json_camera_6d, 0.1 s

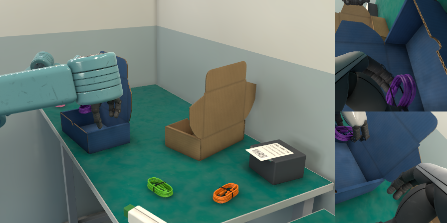R -187 22 1173, 6 88 47, 44 -44 78, 56, tips 15 11 124, 21 82 125, 4 82 125. L -283 -21 1394, 24 57 78, -91 -15 39, 36, tips 15 -18 124, 21 -67 126, 4 -70 125. Base. Camera 1374, 0 -94 -35
{"right": {"position": [-0.187, 0.022, 1.173], "rotation": [-0.896, -0.162, 0.413, 0.440, -0.442, 0.781], "gripper": 0.056, "thumb": [0.015, 0.011, 0.124], "index": [0.021, 0.082, 0.125], "middle": [0.004, 0.082, 0.125]}, "left": {"position": [-0.283, -0.021, 1.394], "rotation": [-0.337, 0.807, -0.485, -0.909, -0.146, 0.390], "gripper": 0.036, "thumb": [0.015, -0.018, 0.124], "index": [0.021, -0.067, 0.126], "middle": [0.004, -0.070, 0.125]}, "base": [0.000, 0.000, 0.000]}

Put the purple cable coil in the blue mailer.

{"right": {"position": [-0.187, 0.022, 1.173], "rotation": [-0.896, -0.162, 0.413, 0.440, -0.442, 0.781], "gripper": 0.056, "thumb": [0.015, 0.011, 0.124], "index": [0.021, 0.083, 0.125], "middle": [0.004, 0.082, 0.125]}, "left": {"position": [-0.283, 0.008, 1.404], "rotation": [-0.338, 0.807, -0.484, -0.909, -0.146, 0.391], "gripper": 0.020, "thumb": [0.017, -0.034, 0.121], "index": [0.021, -0.056, 0.123], "middle": [0.004, -0.066, 0.123]}, "base": [0.000, 0.000, 0.000]}
